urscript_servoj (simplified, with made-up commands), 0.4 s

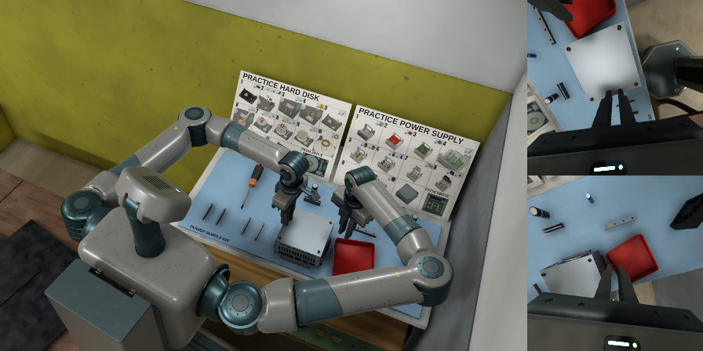R joints 105 56 -107 113 96 -83 73, 548 -321 129, 0 0 -100, -31 -95 0, 15. L joints 88 -1 -84 96 88 -96 4, 495 -142 130, 0 0 -100, -100 6 0, 15. Torso joints 654. Base. Camera -365 -507 1496, 55 29 -78, 51 -86 4
right: servoj([1.8393, 0.9746, -1.8719, 1.9764, 1.6776, -1.4438, 1.2825])
right: rq_move(226)
left: servoj([1.5351, -0.0226, -1.4728, 1.6712, 1.5404, -1.6699, 0.0636])
left: rq_move(226)
set_torso([0.654])
set_base([0.000, 0.000, 0.0000])

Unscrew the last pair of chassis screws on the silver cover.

right: servoj([1.8461, 0.8692, -1.8939, 1.9257, 1.6936, -1.4102, 2.3786])
left: servoj([1.5387, -0.0380, -1.4827, 1.7472, 1.5518, -1.6635, -0.8837])
set_base([0.000, 0.000, -0.0003])
